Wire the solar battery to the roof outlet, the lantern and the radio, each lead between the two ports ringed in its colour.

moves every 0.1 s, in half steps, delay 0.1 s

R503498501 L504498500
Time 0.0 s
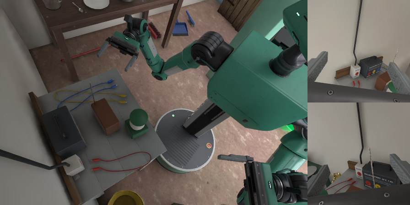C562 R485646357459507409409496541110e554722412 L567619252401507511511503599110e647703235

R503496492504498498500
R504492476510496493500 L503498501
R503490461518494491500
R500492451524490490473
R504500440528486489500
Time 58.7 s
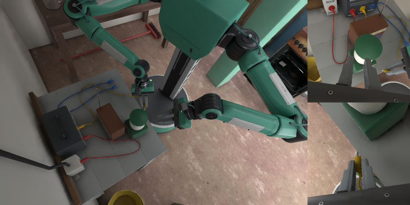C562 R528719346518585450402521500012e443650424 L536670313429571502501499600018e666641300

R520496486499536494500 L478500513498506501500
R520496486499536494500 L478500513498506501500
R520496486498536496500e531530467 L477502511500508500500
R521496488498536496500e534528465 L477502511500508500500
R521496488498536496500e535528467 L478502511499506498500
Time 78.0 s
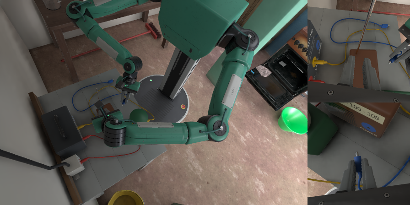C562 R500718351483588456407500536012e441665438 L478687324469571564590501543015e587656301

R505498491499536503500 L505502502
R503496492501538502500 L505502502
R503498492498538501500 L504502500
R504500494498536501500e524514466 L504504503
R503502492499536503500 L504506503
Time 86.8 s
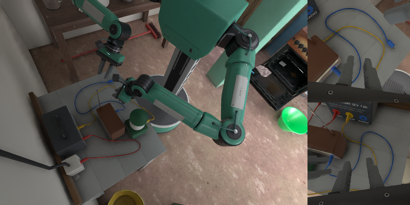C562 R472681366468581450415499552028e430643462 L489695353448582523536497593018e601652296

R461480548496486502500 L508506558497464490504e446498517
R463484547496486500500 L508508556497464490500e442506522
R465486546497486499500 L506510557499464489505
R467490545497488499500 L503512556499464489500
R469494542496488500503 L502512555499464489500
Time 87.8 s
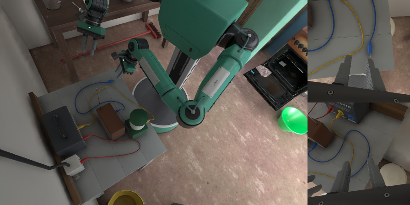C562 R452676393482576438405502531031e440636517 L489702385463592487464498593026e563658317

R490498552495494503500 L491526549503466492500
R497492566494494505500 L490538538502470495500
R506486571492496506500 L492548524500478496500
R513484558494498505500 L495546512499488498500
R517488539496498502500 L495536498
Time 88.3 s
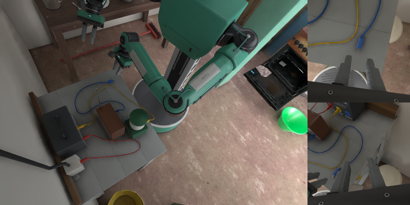C562 R451674408482572433404500527031e452631536 L486712394472594480443500582026e554665328

R511494517498500501500 L497522495
hold
hold
hold
hold
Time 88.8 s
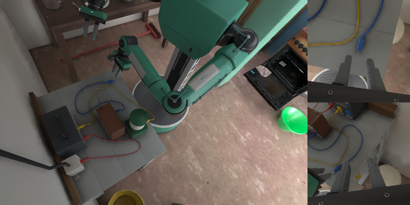C562 R452673412481571432404500527031e458629542 L485716393472594480443500582026e555667329

hold
R507498501
hold
L504496500
hold
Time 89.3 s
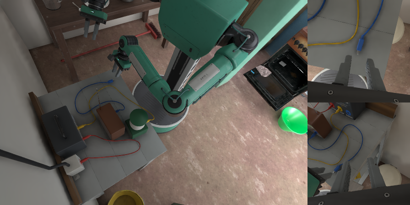C562 R453673412481571432404500527031e458629542 L485716393472594480443500582026e555667329

R504498500 L503498501
hold
L499506498500502500500
L495522494500510500500
L490538489502514499500
L489548487502514499500
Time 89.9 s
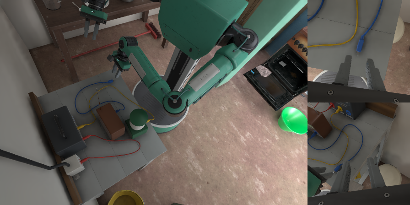C562 R453673412481571432404500527031e458629542 L484719393471594481446500584026e555667329

L490548489500512500500
L492538493
L496524495
L500510500
hold
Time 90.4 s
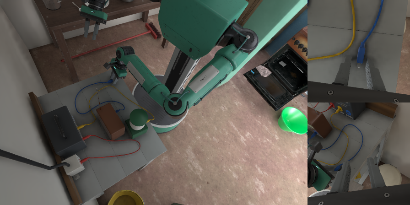C562 R453673412481571432404500527031e458629542 L481730390470594484452500588026e557671329

L503498501501500502473
hold
hold
hold
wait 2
R499500485500494496500 L507480501500502500500
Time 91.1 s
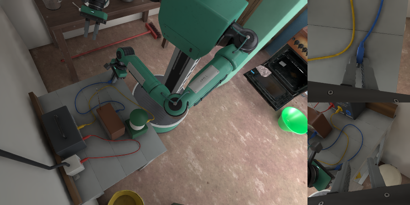C562 R453673412481571432404500527031e458629542 L481730390470594484453500588010e558672328

R493504468501486488500 L510462502497504499500
R491510451501482484500 L510456497495512498500
R493512441502478481500 L507458492492520497500
R498510445503478483500 L506462486490528494500
R502506454504482485500 L504468480488532495500
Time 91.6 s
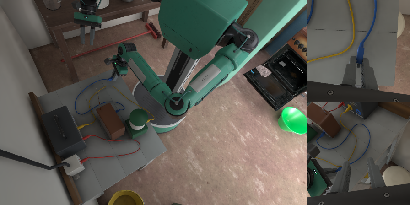C562 R450676400502573432401513511031e448633529 L483721389470594483463505593010e556664325

R506504462505484487500 L501474479487532495500
R506504466505484487500e473506453 L500478478485532496500e497458486
R505506469506484486500 L498480477486534498500e501458484
R505506469506484486500 L498480477488534497500
R507508468507482483500 L497480475487532495500
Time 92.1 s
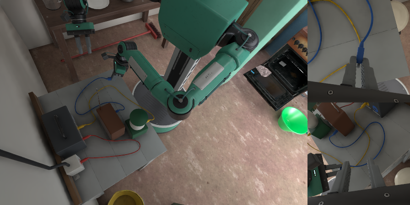C562 R451678391521574437403525498031e441635519 L482715384468593481492517598010e557655322

R507508468509482482500 L497480475486532498500
R507508470509480482500 L494480474484532499500
R509508469510480484500 L494480474485534501500
R507506470510480484500 L495482476487534500500
R508506471510478484500 L494482474487532500500
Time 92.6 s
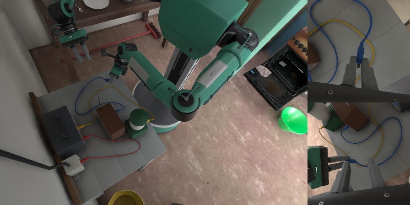C562 R452681382544574449411542484031e435639503 L480710377463591479523531592010e558645318

R508508471512478483500 L493482472487532502500
R510508471513478485500 L491482473488534503500
R510506471513478485500 L492482470487534504500
R508506471513476485500 L492482470487534504500
R507506470514476487500 L493482472488532503500
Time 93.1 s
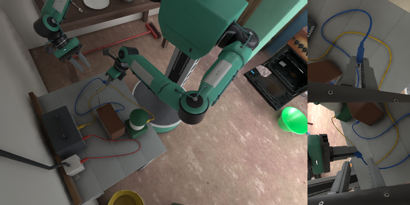C562 R454683373565570469424558471031e431643483 L477706369455587480550543575010e563638313

R508506467514474487500 L490480471489532505500
R507506465514474487500 L492480470489534505500
R507508465514476488500 L493478472487534504500e522470485
R512508470513480489500 L493478472487532506500
R515508477509484491500 L492478475488532508500
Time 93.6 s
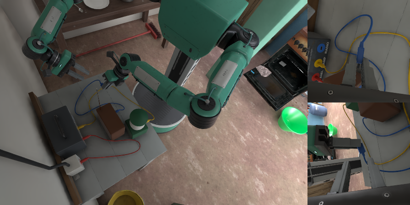C562 R455686364578562495441572463031e431647458 L474701361446583486569553550010e570631308

R516512488507490496500 L493480477490530507500
R517512494504494498500 L493480481492528506500
R519510497 L494484487494522505500
R518508500 L495490494496514506500
R512504501 L499494498497506504500
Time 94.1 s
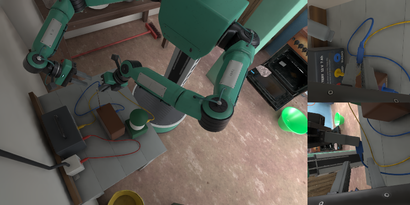C562 R459689360581558506448577462031e434649448 L472696355439579494575561525010e576626304

hold
L503498501
hold
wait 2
R518508496501500502500
R533520490
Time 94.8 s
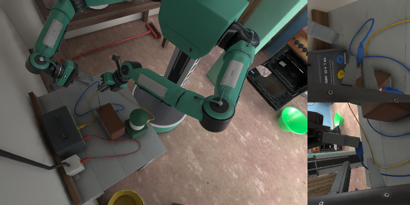C562 R460690360581558506448577462031e434649449 L471695354437578495575562522010e577626304

R539524492501498502500
R536522496
R531518500
R524512504
R514506502
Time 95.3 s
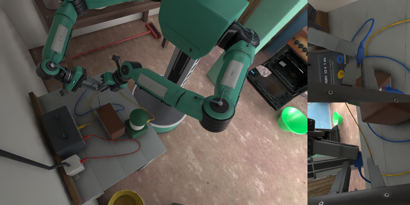C562 R468696359580559507447576462031e435653447 L471695354437578495575562522010e576626304

R507502501
hold
R503498501500500500469
hold
hold
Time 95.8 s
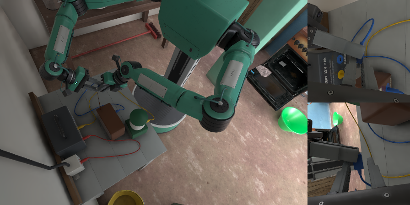C562 R470697359581559507447576462019e435653448 L471695354437578495575562522010e576626304

hold
hold
hold
L503498501500500500512
hold
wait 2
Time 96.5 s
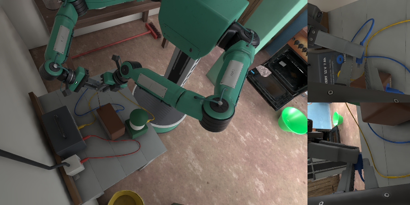C562 R470697359581559507447576462016e435653448 L471695355437578495575562522022e576626304

L508494498
L513488496
L522478494501500502504
L531466491
R504498498499504503500 L536462491
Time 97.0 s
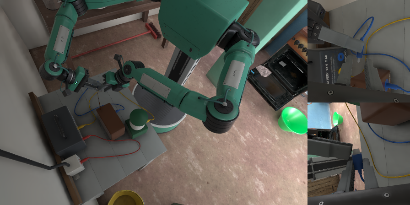C562 R470697359581559507447576462016e435653448 L474692354437578495575562523026e579624302

R506500495498512505500 L532468498e523472493
R506500490495520507500e493494521 L530474498502498499500
R505502488492526511500 L535478494504496498500
R505502487489530514500 L544482485507492496500
R506504486490532516500 L553486476511486495500
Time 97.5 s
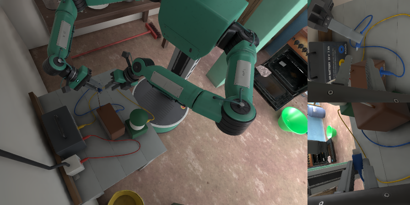C562 R470698357576565491436570469016e433652453 L483685351438578496575561525026e587618299

R506504486490532516500 L560488468513480496500
R506504486492532515500 L567492463516474497500
R505504487492532515500 L569494459520472495500e572500483
R503502488493532517500 L569494459520472495500
R503500488493532517500 L569492459521472497500
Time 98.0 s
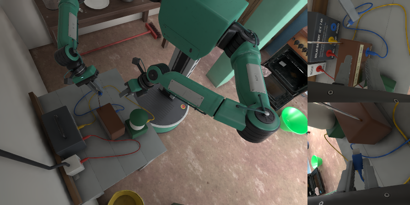C562 R471700352558573464419557486016e431649464 L500682342442581495569552550026e605618294

R501500488493532517500 L567492460521472497500
R499500489495532518500 L566494461519472497500
R498500492495532518500 L565492464520474499500e581510498
R500498491495532518500 L565492464521472501500e588504502
R500498491497534517500 L564494462520470504500
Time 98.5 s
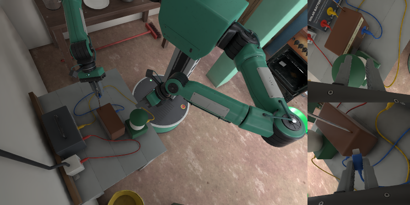C562 R471700349531578446410543510016e430644468 L519680331445583496553538576026e628620292

R498498492499534516500 L563494460520470504503
R496496491499534516500 L563494460520470504500
R494496492499532516500 L561494461518470505500
R495496494500534518500e503502465 L560494464517470507500
R495496494500534518500 L557494466517470507500
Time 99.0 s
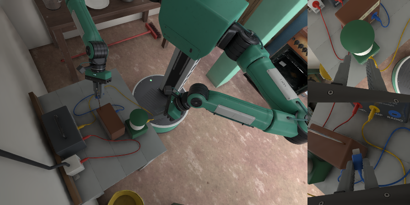C562 R469700347500580440412529538016e430642464 L536679320442581495526524593029e654624295

R495494494502534517500 L556494464515470508500
R496494495503534516500 L554496465512472507500
R498492496502534517500 L552496470511474508500
R496492497502532517500 L551496473511474508500
R496492495504532518500e515494435 L552494475510474506500
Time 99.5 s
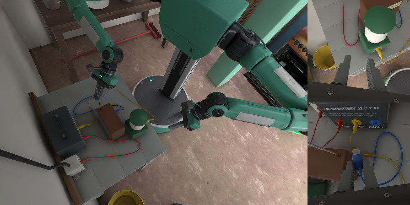C562 R468698345468578446425514565016e432644451 L551678310438578489498512599029e676629305

R494492496506532517500 L557494476508472507500
R493494495506532517500 L565494477507472510500
R488496495505528515500 L571492485507472510500
R486500494503518512500 L574490493507470510500
R483506493501510506500 L565488501504474509500
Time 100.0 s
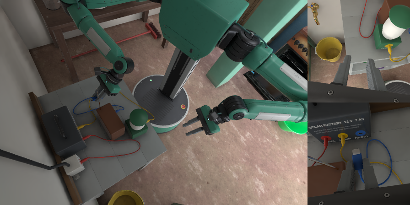C562 R466697342442573463446500584016e438643433 L571677303435573477468501595029e699633324

R481514494499506503500 L548490508501480506500
R485512496 L529494508499488503500
hold
hold
L501498502500500500500
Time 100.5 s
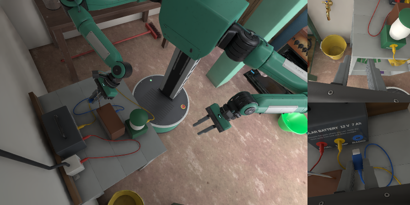C562 R463699341440572464448499586016e438644432 L578675304436571471458500591029e706633332

L502498504
hold
hold
R497498504 L496498506
R495498504
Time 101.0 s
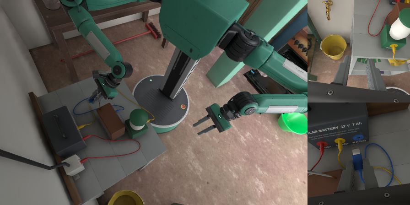C562 R463699341441572464448500586016e438644432 L579675304436571471458500591029e706633332

R498498505 L498498505
hold
hold
R499500503
R501504506502498495500
R501508511505498487500
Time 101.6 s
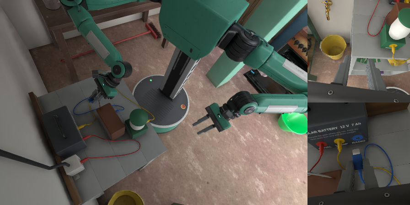C562 R462699341441572464448500586016e438644433 L578675305436571471458500591029e706633332

R494514521507498479500 L499498503
R487522529512498474500
R474532519513496471500
R462542505509498469500e491506531
R457544494508498467500e494512525
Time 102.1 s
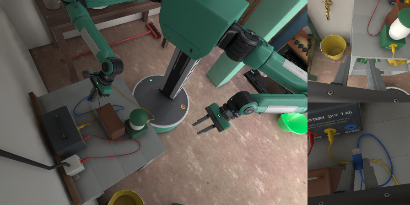C562 R460705345457585470446503584016e435646441 L578675305436571471458500591029e706633332

R459538489509496469500e499514512
R461532475513498471500
R463528460516500474500
R476526451519502484500
R490524452520502495500
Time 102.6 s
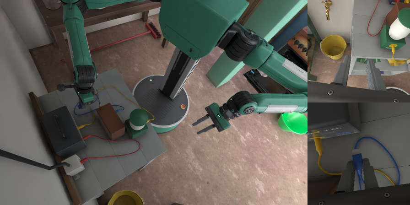C562 R447717338486598483448507585016e438650435 L578676305436571471458500591029e706633332

R498524470514502502500
R501522488
R501514502501500502500
R500504504
hold
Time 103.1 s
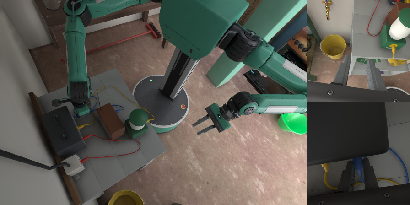C562 R447722332486599492448500586016e442652428 L578676305436571471458500591029e706633332

hold
hold
hold
R499498503
R496498500
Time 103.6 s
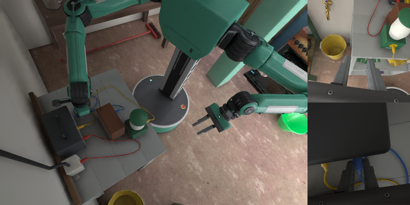C562 R447723331486599492448500586016e442652427 L578676305436571471458500591029e706633332

R493498499
R492498497
R492498497
R492498497
R490498498
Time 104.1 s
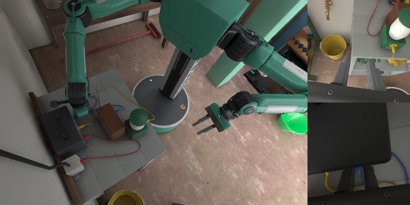C562 R445723330486599492448500586016e442652426 L578676305436571471458500591029e706633332

R490500498
R487500495
R486500494
R484500494
R483500493
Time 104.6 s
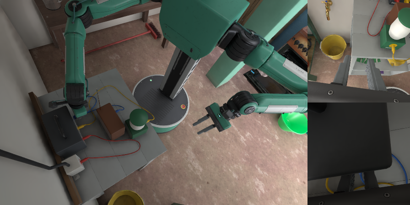C562 R444722330487599493448499586016e443652425 L578675305436571471458500591029e705633331

R480500492
R483500493
R483500493
R483500493497502504500
R498500501498502501500
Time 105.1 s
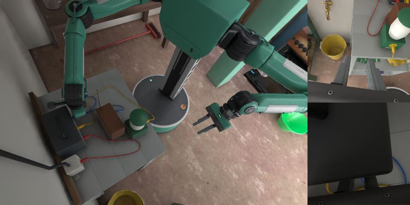C562 R443723329487599493448499585016e444652424 L578675305436571471458500591029e705633331

hold
hold
hold
hold
hold
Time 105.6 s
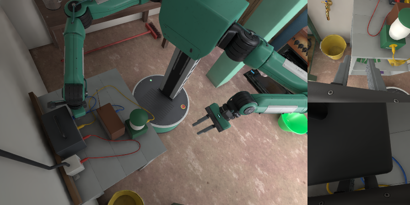C562 R443723329487599493448499586016e443652425 L578676305436571471458500591029e705633331

R498500501497500504500
hold
R501498502
R502498504
hold
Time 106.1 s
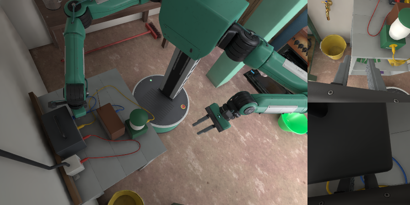C562 R443723329485599492448499586016e443652426 L578676305436571471458500591029e706633332

hold
R501498502
R498498501499500498513
hold
hold
R499500503
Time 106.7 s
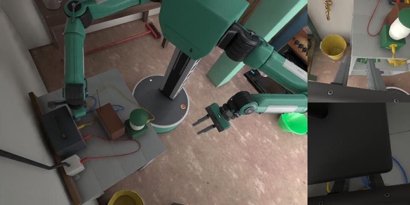C562 R443723329486599492448500586029e443652426 L578675305436571471458500591029e706633332

R500496504
R502478508499500498500
R503462519496498497500
R502462546492492502500
R504470572488486508519
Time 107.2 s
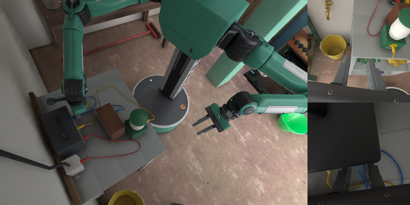C562 R444718332487599489447502585029e441650428 L578676304436571471458500591029e706633332

R506470586486482516500
R512466588487482520531
R512468588489484519500
R510472589489484519504
R507476583492486515500
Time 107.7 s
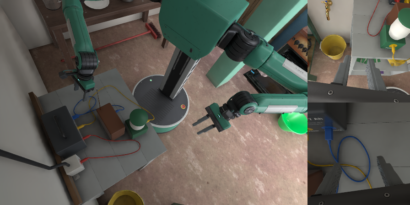C562 R446709358473592473432502574070e431645460 L578676305436571471458500591029e706633332

R505476573493490512500e493482572
R502482555495494509500
R501488538497496504500
R501494520
hold
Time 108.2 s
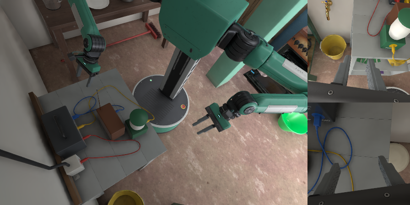C562 R447704371468589467428500569070e430642474 L578675305436571471458500591029e706633332

R501498502
hold
hold
hold
hold
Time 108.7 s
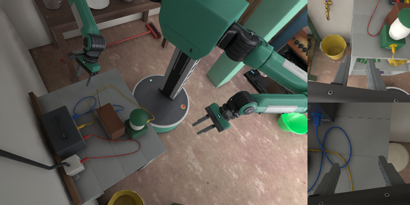C562 R447704371468589467428500570070e430642474 L578675305436571471458500591029e705633332

hold
hold
hold
hold
hold
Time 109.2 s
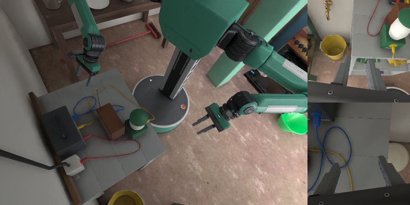C562 R447704371468589467428500570070e430642474 L578675305436571471458500591029e706633332

done
